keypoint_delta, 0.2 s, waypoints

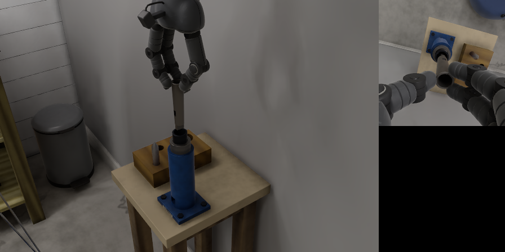R -32 379 719, -3 100 1, -70 -3 71, 12, tips 0 -18 176, 15 17 178, -15 17 178. Camera 1459, -2 56 83, 100 3 0

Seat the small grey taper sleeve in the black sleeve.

R500515500492499509509500491t500511496i500491497m500491497
